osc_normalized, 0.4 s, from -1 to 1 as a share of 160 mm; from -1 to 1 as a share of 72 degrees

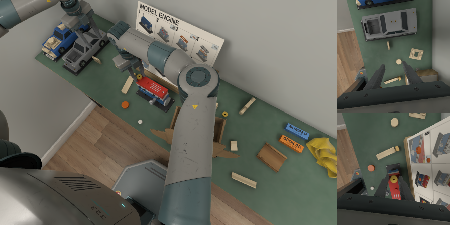R 562 231 991, 0 0 -100, 91 -41 0, 34. L 607 516 1042, 0 0 -100, 100 -8 0, 64. Base. Camera 270 -159 1698, 27 23 -94, 50 -86 -7

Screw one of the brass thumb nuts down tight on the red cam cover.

[-0.002, 0.001, 0.003, 0.000, 0.001, 0.679, 0.47, 0.000, 0.000, 0.000, 0.000, 0.000, 0.000, 0.00, 0.000, 0.000, 0.000]
